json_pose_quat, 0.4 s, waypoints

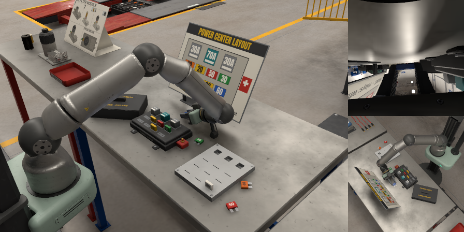R 603 -115 25, 21 88 -42, -97 23 -1, 28. Base. Camera -341 -796 767, 66 52 -54, 59 -80 -5
{"arm": {"position": [0.603, -0.115, 0.025], "rotation": [0.423, -0.525, 0.661, 0.331], "gripper": 0.028}, "base": [0.000, 0.000, 0.000]}

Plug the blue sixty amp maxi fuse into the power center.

{"arm": {"position": [0.578, -0.117, 0.082], "rotation": [0.418, -0.648, 0.611, 0.179], "gripper": 0.001}, "base": [0.000, 0.001, -0.001]}
